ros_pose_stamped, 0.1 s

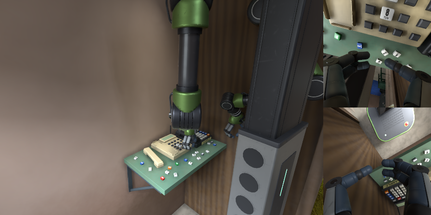R 153 -255 928, 0 0 -100, 36 93 0, 18, tips 0 -18 130, 12 17 131, -12 17 130. L 298 -51 854, -18 7 -98, 25 -96 -11, 30, tips 0 24 130, 12 -23 131, -12 -23 131. Base. Camera -318 615 1392, 77 -56 -30, -59 -81 0
right_pose: {position: {x: 0.1530, y: -0.2551, z: 0.9283}, orientation: {x: -0.183, y: -0.983, z: 0.000, w: 0.002}}
right_gripper: {position: 0.0184}
right_thumb: {thumb_x: 0.0000, thumb_y: -0.0184, thumb_z: 0.1298}
right_index: {index_x: 0.0115, index_y: 0.0174, index_z: 0.1309}
right_middle: {middle_x: -0.0115, middle_y: 0.0169, middle_z: 0.1303}
left_pose: {position: {x: 0.2976, y: -0.0505, z: 0.8536}, orientation: {x: -0.987, y: -0.129, z: 0.086, w: 0.046}}
left_gripper: {position: 0.0297}
left_thumb: {thumb_x: 0.0000, thumb_y: 0.0240, thumb_z: 0.1296}
left_index: {index_x: 0.0115, index_y: -0.0227, index_z: 0.1309}
left_middle: {middle_x: -0.0115, middle_y: -0.0230, middle_z: 0.1305}
base: {forward: 0.0000, left: 0.0000, turn_left: 0.000}

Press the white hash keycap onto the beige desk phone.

right_pose: {position: {x: 0.1528, y: -0.2549, z: 0.9284}, orientation: {x: -0.183, y: -0.983, z: 0.000, w: 0.002}}
right_gripper: {position: 0.0183}
right_thumb: {thumb_x: 0.0000, thumb_y: -0.0186, thumb_z: 0.1297}
right_index: {index_x: 0.0115, index_y: 0.0172, index_z: 0.1308}
right_middle: {middle_x: -0.0115, middle_y: 0.0166, middle_z: 0.1306}
left_pose: {position: {x: 0.2488, y: -0.0674, z: 0.8260}, orientation: {x: -0.993, y: -0.083, z: 0.085, w: 0.018}}
left_gripper: {position: 0.0300}
left_thumb: {thumb_x: 0.0000, thumb_y: 0.0243, thumb_z: 0.1295}
left_index: {index_x: 0.0115, index_y: -0.0229, index_z: 0.1308}
left_middle: {middle_x: -0.0115, middle_y: -0.0224, middle_z: 0.1308}
base: {forward: 0.0002, left: -0.0001, turn_left: 0.000}
